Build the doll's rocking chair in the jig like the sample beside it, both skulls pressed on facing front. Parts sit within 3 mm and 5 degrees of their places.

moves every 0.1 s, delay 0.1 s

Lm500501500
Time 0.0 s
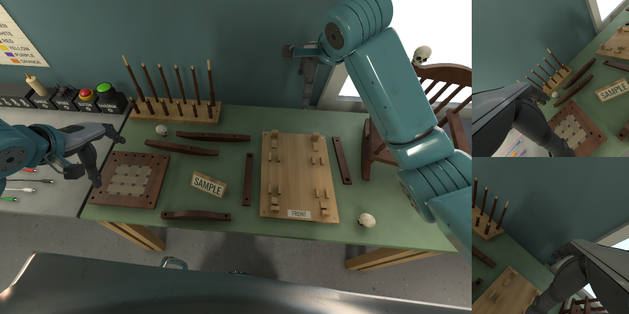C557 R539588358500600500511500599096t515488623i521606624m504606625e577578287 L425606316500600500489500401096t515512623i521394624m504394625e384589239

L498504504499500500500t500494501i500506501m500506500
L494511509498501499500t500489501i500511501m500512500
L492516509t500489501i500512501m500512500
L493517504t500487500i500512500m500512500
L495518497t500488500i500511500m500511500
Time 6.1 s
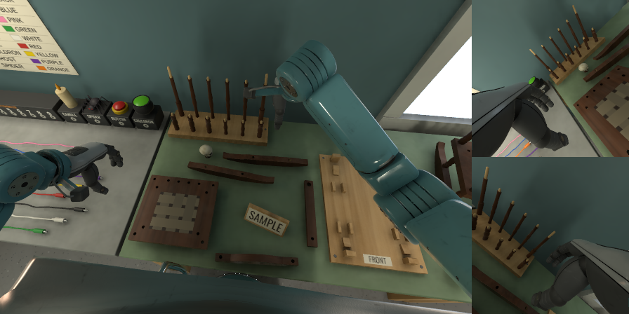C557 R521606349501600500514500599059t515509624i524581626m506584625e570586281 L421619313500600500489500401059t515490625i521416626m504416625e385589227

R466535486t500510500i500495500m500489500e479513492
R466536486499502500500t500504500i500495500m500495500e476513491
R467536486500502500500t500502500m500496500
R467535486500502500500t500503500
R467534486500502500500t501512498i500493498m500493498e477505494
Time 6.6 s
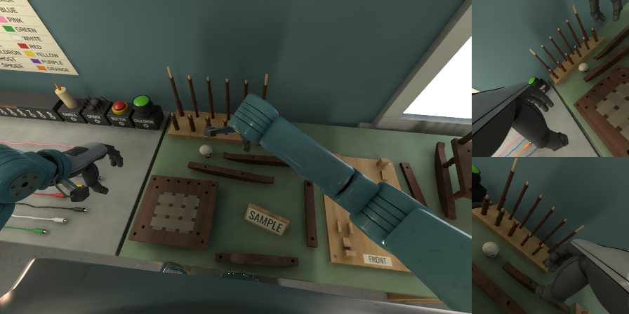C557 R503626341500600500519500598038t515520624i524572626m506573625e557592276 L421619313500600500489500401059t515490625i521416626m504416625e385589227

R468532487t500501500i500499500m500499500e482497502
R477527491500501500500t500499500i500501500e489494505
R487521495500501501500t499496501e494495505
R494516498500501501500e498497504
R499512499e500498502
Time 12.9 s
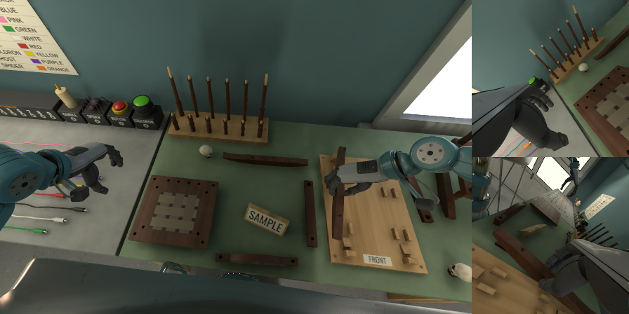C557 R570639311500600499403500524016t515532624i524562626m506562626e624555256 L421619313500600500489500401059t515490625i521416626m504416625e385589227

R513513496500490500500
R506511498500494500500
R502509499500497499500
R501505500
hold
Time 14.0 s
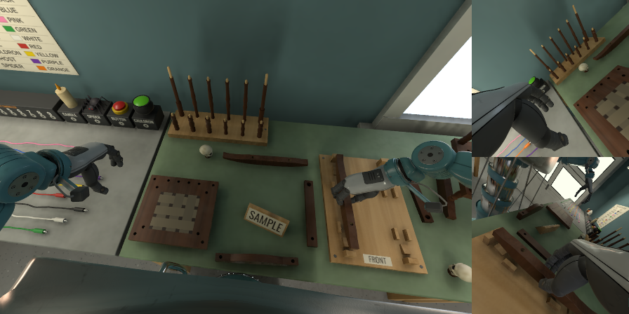C557 R575646309499600498400500509016t515532624i524562626m506562626e623560256 L421619313500600500489500401059t515490625i521416626m504416625e385589227

R500506500499500500500e497501505
R500505501
R501503503
R500503503
R500503502501500500500
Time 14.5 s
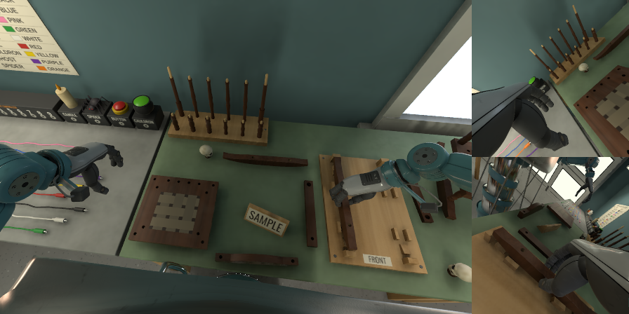C557 R575649310499600497400499509016t515532624i524562626m506562626e621561259 L421619313500600500489500401059t515490625i521416626m504416625e385589227

R500504500503500500500
R500504500503500500500
R500504500503500499500
R500502500
hold
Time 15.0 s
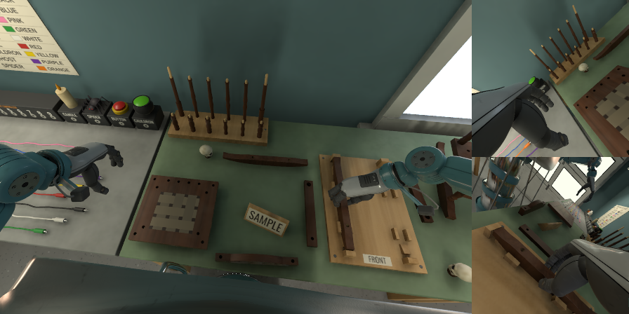C557 R575651310499600500400499509016t516532625i524562626m506562625e621562258 L421619313500600500489500401059t515490625i521416626m504416625e385589227

hold
Rt500505499i500497499m500497499
Rt499500500i500499500m500499500
Rt500499500i500501500m500501500
Rt500499500i500502500m500502500
Rt500498500i500503500m500503500
Rt500497500i500503500m500503500
Rt500492500i500508500m500508500
Ri500506500m500506500
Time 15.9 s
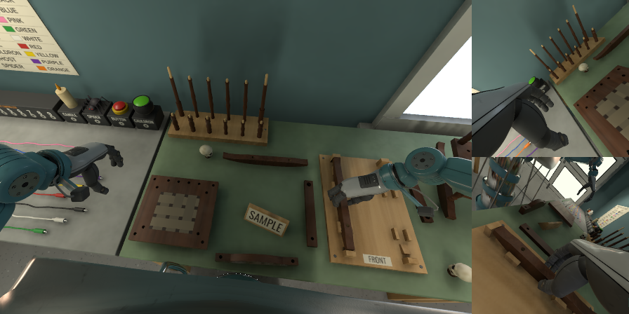C557 R575652310499600501400499509023t515528625i524566626m507566626e621562258 L421619313500600500489500401059t515490625i521416626m504416625e385589227

hold
hold
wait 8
R500499500
R500498500
R500494500
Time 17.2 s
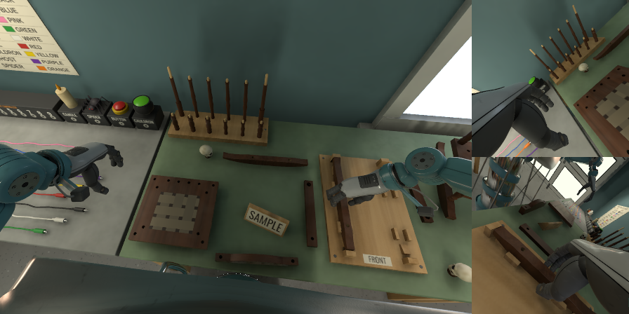C557 R575651310499600501400499509035t515522625i524572626m507571626e622562257 L421619313500600500489500401059t515490625i521416626m504416625e385589227

R500488500
R500482500
R500478499
R500479496
R499485491
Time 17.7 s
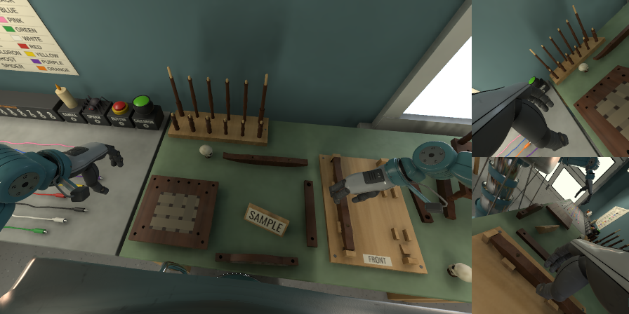C557 R575643309499600501400499509035t515522625i524572626m507571626e625557255 L421619313500600500489500401059t515490625i521416626m504416625e385589227

R498488485
R498487480
R498486476
R497486473
R497487475
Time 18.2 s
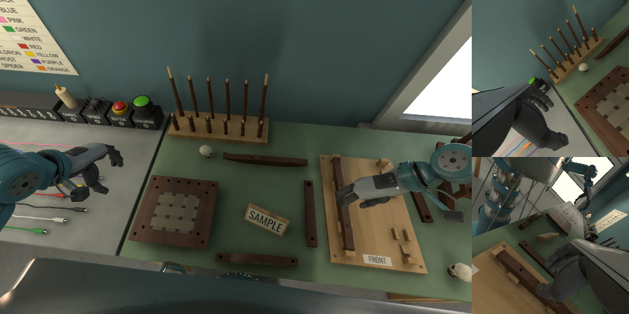C557 R574636300500600501400499509035t515522625i524572626m507571626e629552245 L421619313500600500489500401059t515490625i521416626m504416625e385589227

R497489481
R498493488
hold
hold
R500500500
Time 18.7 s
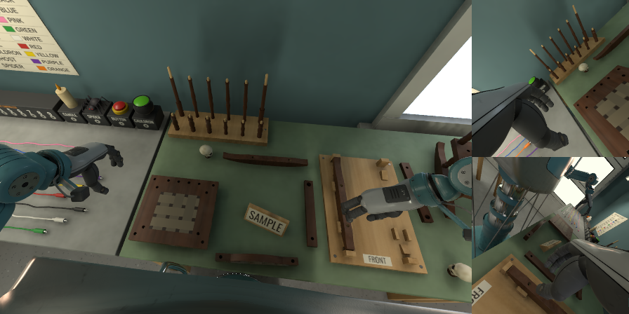C557 R573632292499600501400499509035t515522625i524572626m507571626e631549240 L421619313500600500489500401059t515490625i521416626m504416625e385589227

hold
B500496496
B502487483
B504475467
R503502500500500501500 B505464452
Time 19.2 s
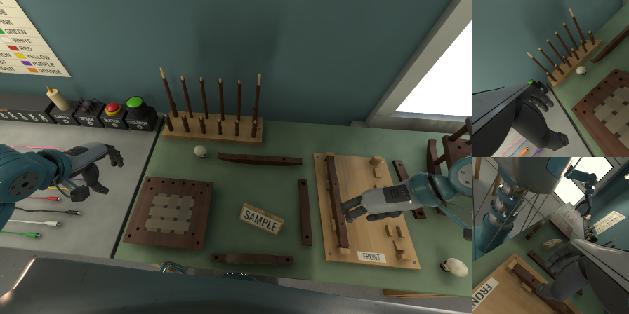C557 R574631292500600501400500509035t515522625i524572626m507571626e632549240 L422619313501600500489500401059t515490625i521416626m504416625e386589227

B506456441
B506452436
B506453437
B506458443
B505466454
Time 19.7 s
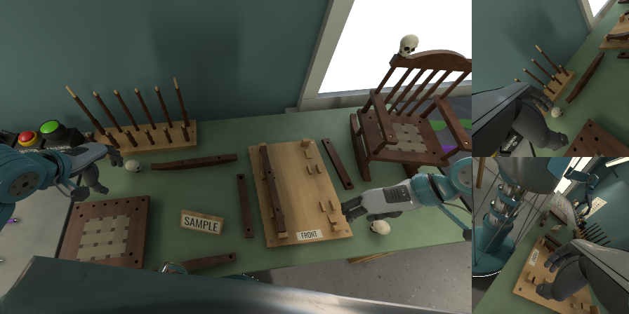C557 R573632292499600501400499509035t515522625i524572626m507571626e630549240 L421619313500600499489499401059t515490625i521416626m504416625e384589227

B503477468
B501490485
hold
hold
hold
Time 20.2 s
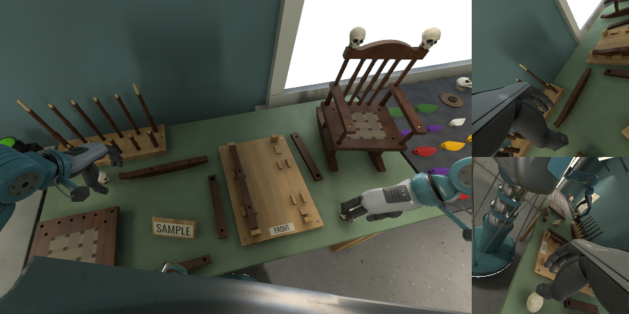C557 R573632292499600501400499509035t515522625i524572626m507571626e631549240 L421619313500600500489500401059t515490625i521416626m504416625e385589227

hold
R501500500
hold
hold
hold
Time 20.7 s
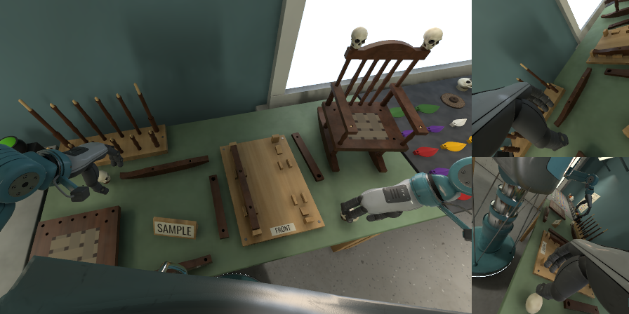C557 R573632292499600501400499509035t515522625i524572626m507571626e631549240 L421619313500600500489500401059t515490625i521416626m504416625e385589227

Li500499500
Lt500504500i500495500m500497500
Lt500512501i501487501m501490501
Lt500518499i502485500m502483501
Lt500517498i502487499m502482500
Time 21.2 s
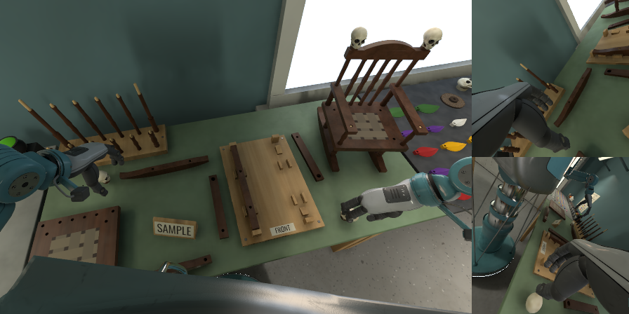C557 R573632292499600501400499509035t515522625i524572626m507571626e631549240 L421619313500600500489500401081t515501626i522404626m505407626e385589227

Lt500511497i502490498m501487499
hold
hold
Lt500501500
hold
hold
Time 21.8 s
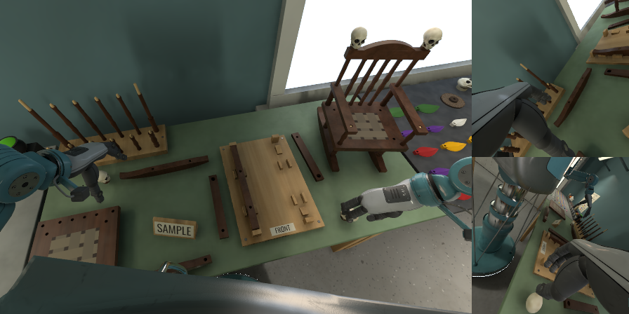C557 R573632292499600501400499509035t515522625i524572626m507571626e631549240 L421619313500600500489500401096t515513623i524395625m506394625e385589227

hold
L505505507500498500500t500490502i500506501m500505500
L510510515500495500500t500488502i500511501m500511500
L516515522500493500500t500488501i500511500m500512500
L520517526500491500500t500489500m500512500
L523519529500489500500t500491500i500506499m500512500
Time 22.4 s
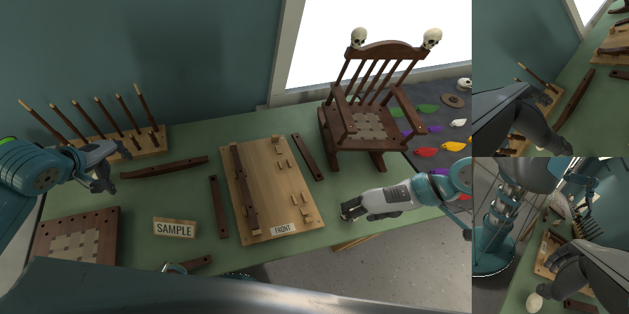C557 R573632292499600501400499509035t515522625i524572626m507571626e631549240 L425623318500600499495499400081t515501625i524407627m506403625e389594233

L525520531501488500500t500490500i500510500m500512500
L526521531501488500500t500489500i500512500m500512500
L524521529500488501500t500490500i500511500m500512500
L520518525500490501500t500491500i500511500m500511500
L516513520501492500500t500491500i500505500m500505500
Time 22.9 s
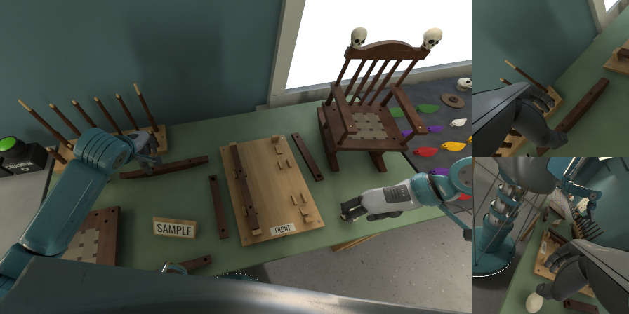C557 R573632292499600501400499509035t515522625i524572626m507571626e631549240 L439635336500600499518499402048t515485625i524422626m506423625e411606251

L511512513501495500500t500498500i500506500m500504500
L506512507501497500500t500497500i500503500
L502512503t500496499i500504499m500504499
L501510501500499500500t501484496i499508498m500508497
L500507500t500499500i501500500m500499500
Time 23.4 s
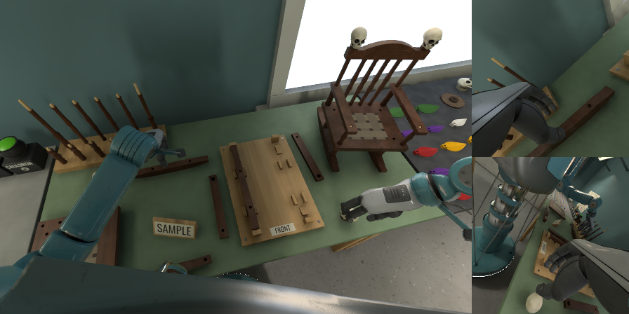C557 R573632292499600501400499509035t515522625i524572626m507571626e631549240 L443641341499600500525500403035t515479625i524429625m506429625e416608254

Li500498501
hold
hold
L500509499500500499500t500501500
L500519499
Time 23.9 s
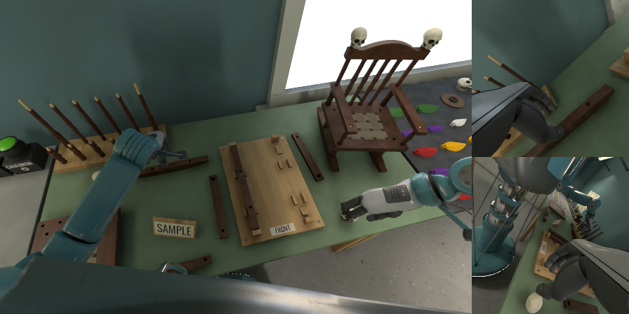C557 R573632292499600501400499509035t515522625i524572626m507571626e631549240 L443643341500600500526500403034t515477625i523429626m506428625e416608253

L500523499
L500521500
L500517500
L500512500
L500506500
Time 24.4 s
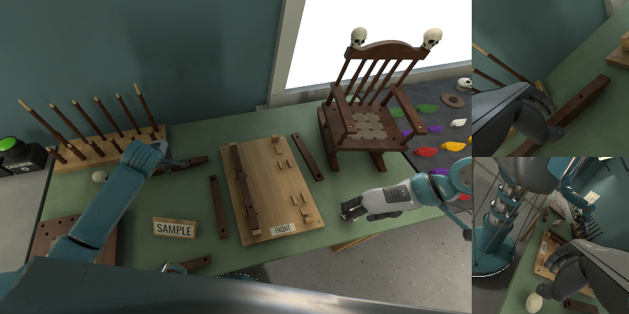C557 R573632292499600501400499509035t515522625i524572626m507571626e631549240 L443653341500600500526500403034t515478625i523429626m506428625e417609251

hold
hold
Lt500497500i500504500m500503500
Lt500494500i500506500m500505500
Li500506500
Lt500495500i500506500m500505500
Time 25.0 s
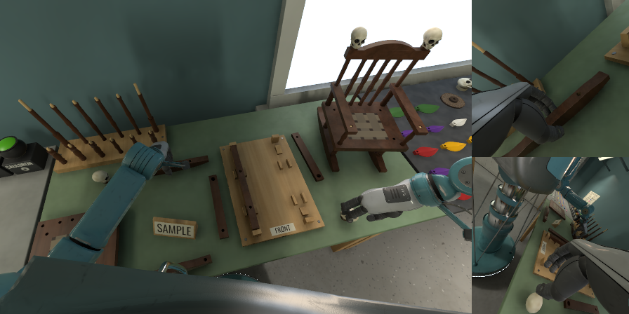C557 R573632292499600501400499509035t515522625i524572626m507571626e631549240 L443654341500600500526500403029t515475625i523432626m506431625e418609251

Lt500495500i500506500m500505500
Lt500496500i500506500m500505500
Lt500498500i500502500m500505500
Lt500501499i500501499m500505500
Lt500497499i500503499m501500500
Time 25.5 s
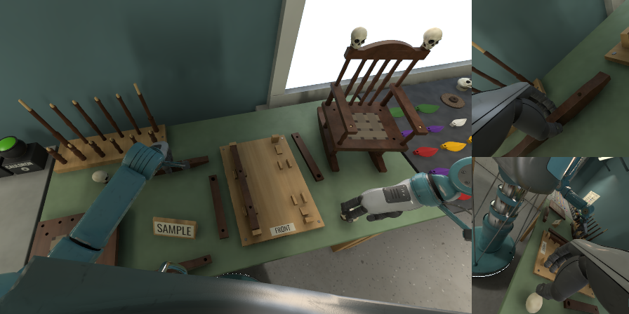C557 R573632292499600501400499509035t515522625i524572626m507571626e631549240 L443654341500600500526500403018t515471625i524438626m506438625e418609251

Lt500493498i500505499m500501499
Lt501488497i499506498m500502498
Lt501486497i499507498m500504498
Lm500505498
Lt502488497
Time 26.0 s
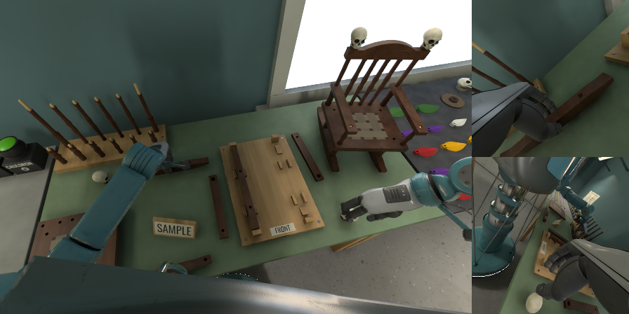C557 R573632292499600501400499509035t515522625i524572626m507571626e631549240 L443654341500600500526500403015t515470624i524440626m507438625e418609251

hold
hold
L500492500
L501484500
L502480500500502500500
L506479499500505500500
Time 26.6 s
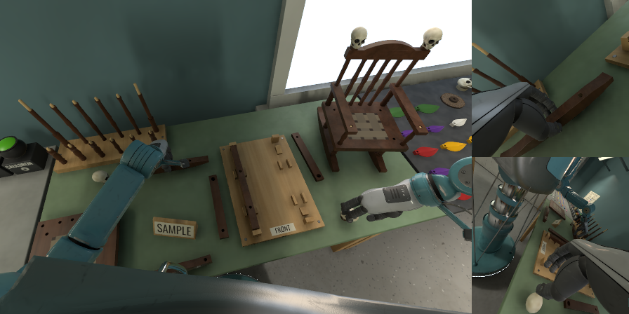C557 R573632292499600501400499509035t515522625i524572626m507571626e631549240 L443650341500600500526500403015t515469624i524440626m507438625e417608251

L514479498500509499500
L524480497500513499500
L534483496501516499500
L539487496501518499500e502498511
L541490495500519499500
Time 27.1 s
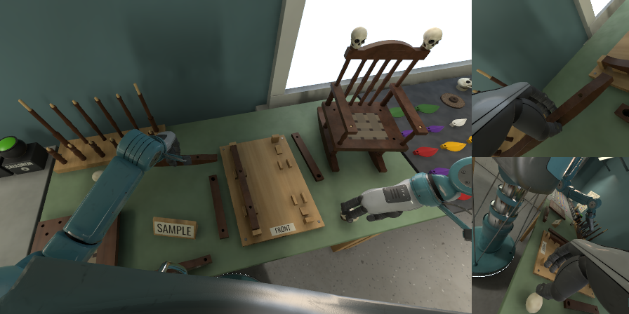C557 R573632292499600501400499509035t515522625i524572626m507571626e631549240 L453641339501600500507500400015t515469624i524440626m507438625e417608254

L540491495500519499500
L541493496500519499500
L540495496501518500500
L540497496501518500500
L541498495501519500500
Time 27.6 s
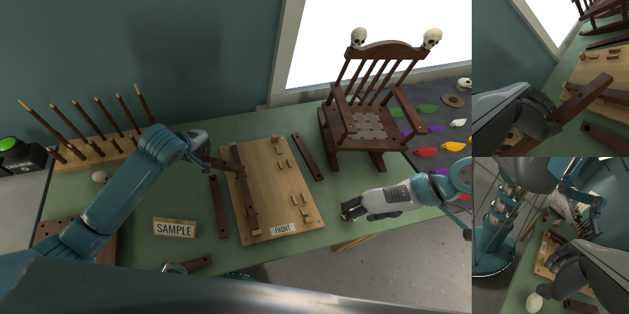C557 R573632292499600501400499509035t515522625i524572626m507571626e631549240 L477637337502600501470501405015t515469624i524440626m507438625e422607262

L541499496501519501500
L542500496500518501500
L543500495500518501500
L542499495501519500500t503489497e514492522
L541500496501519500500e510488526
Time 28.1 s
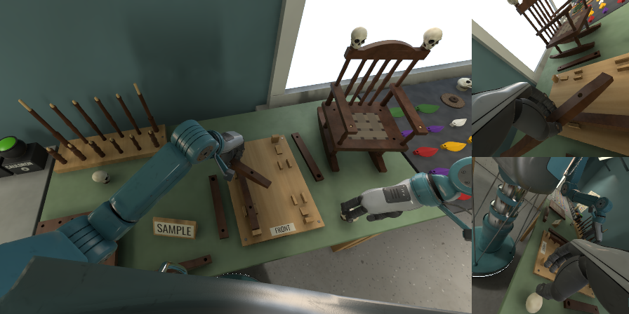C557 R573632292499600501400499509035t515522625i524572626m507571626e631549240 L497636335500600501442501419015t515469624i524440626m507438625e429606269

L540501496500518501500e515488524
L540501496500518501500
L541501496499519500500
L542501496499519500500
L543502495499518499500
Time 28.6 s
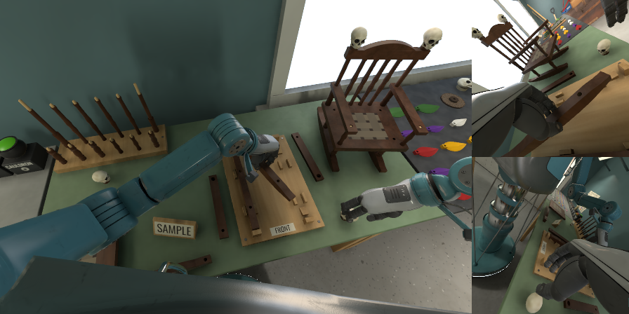C557 R573632292499600501400499509035t515522625i524572626m507571626e631549240 L519637333499600501418500443015t516470625i524439626m507439625e439600281

L542506495499518499500
L539510496499517499500e529480517
L528512498500513499500e520480517
L516512499500509500500e512485512
L507511499500505500500e506492507
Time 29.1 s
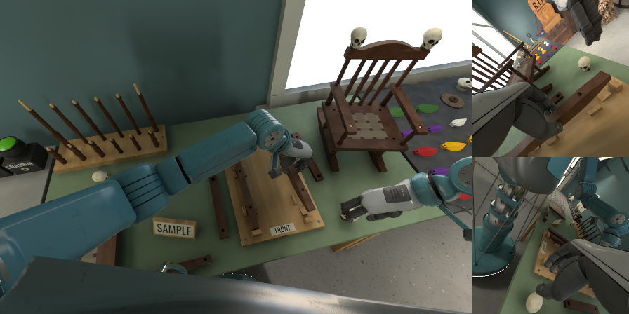C557 R573632292499600501400499509035t515522625i524572626m507571626e631549240 L539641331500600500404500471015t516470625i524439626m507439625e454591289

L503508500500503499500e502496504
L500504500
L499501500
hold
hold
